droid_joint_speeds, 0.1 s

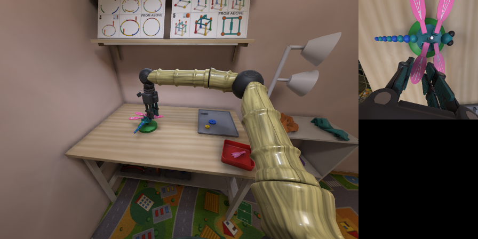R joints 112 30 75 87 -70 -88 -165, 814 -83 140, -1 0 -100, 63 -77 0, 31. Torso joints 403. Base. Head -19 33. Camera 135 -29 532, 79 -27 -55, -32 -95 0

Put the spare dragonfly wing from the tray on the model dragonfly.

[-0.01, -0.02, -0.01, -0.02, 0.00, 0.01, -0.01, 1.00, 0.000, 0.000, 0.000, 0.00, 0.00, 0.00]
